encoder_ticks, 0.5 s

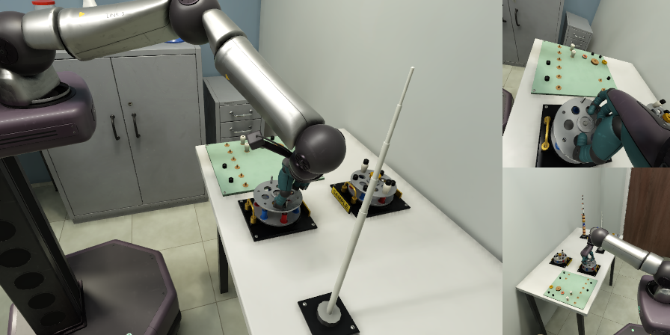R joints 27 80 -54 59 83 97 -125, 471 -344 49, -18 14 -97, 65 76 -1, 23, tips 18 20 107, 17 71 108, 6 45 63, -10 43 56, -22 42 51. Torso joints 663. Base. Camera 151 -760 486, 42 71 -57, 87 -48 4
2354,2958,1431,2719,2994,3157,628,23,18,20,107,17,71,108,6,45,63,-10,43,56,-22,42,51,663,0,0,2048

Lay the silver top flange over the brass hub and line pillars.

2352,2978,1422,2713,3013,3155,624,7,18,29,104,18,61,104,6,45,64,-11,42,56,-22,42,51,663,0,0,2048
